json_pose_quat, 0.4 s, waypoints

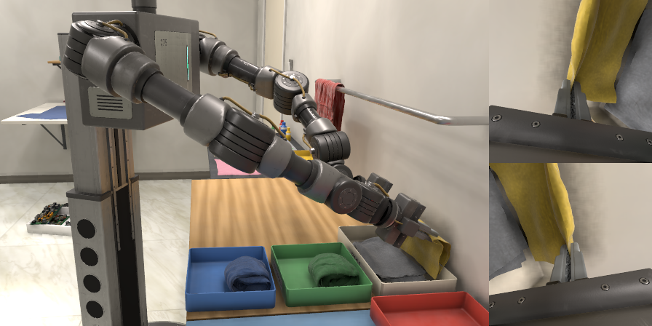R 801 -69 117, 78 42 -46, 42 19 89, 4. L 747 57 117, 85 27 -46, -42 -19 -89, 3. Base. Camera 628 -1026 537, -27 92 -28, 96 28 1
{"right": {"position": [0.801, -0.069, 0.117], "rotation": [0.256, 0.451, 0.727, 0.451], "gripper": 0.004}, "left": {"position": [0.747, 0.057, 0.117], "rotation": [0.413, -0.702, 0.486, -0.317], "gripper": 0.003}, "base": [0.000, 0.000, 0.000]}

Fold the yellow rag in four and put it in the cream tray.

{"right": {"position": [0.789, -0.075, 0.109], "rotation": [0.255, 0.452, 0.727, 0.450], "gripper": 0.000}, "left": {"position": [0.735, 0.052, 0.109], "rotation": [0.410, -0.704, 0.487, -0.315], "gripper": 0.000}}
